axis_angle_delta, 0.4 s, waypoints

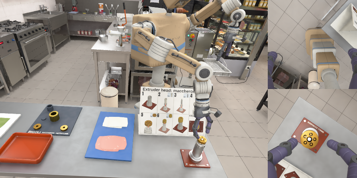R 558 -337 196, 34 -7 -94, -21 -98 0, 53, tips 0 -35 146, 0 35 146. L 395 119 435, 0 0 -100, 0 -100 0, 126, tips 0 75 146, 0 -74 147. Base. Camera 705 -972 766, -60 60 -53, 68 73 6

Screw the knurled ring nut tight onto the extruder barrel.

right position: -0.1 -0.2 0.0; gripper: 5.3; thumb: 0.0 -0.1 0.0; index: 0.0 0.0 0.0
left position: -0.1 -0.2 0.1
base: -2.5 -3.2 -7.0
